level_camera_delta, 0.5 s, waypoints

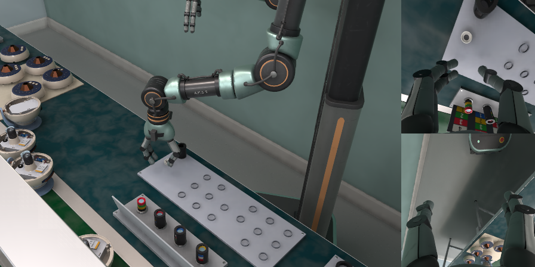R -20 627 1513, 0 100 0, -23 0 -97, 126, tips 0 -75 146, 12 74 147, -12 74 147. L -111 833 960, 0 100 0, 94 -1 -35, 37, tips 0 28 146, 12 -26 147, -12 -26 147. Base. Camera 893, 0 61 79, 100 -1 0

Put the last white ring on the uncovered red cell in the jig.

R500500500500500500500 L516528550500501500499t500500500i500500500m500500500 B500500500
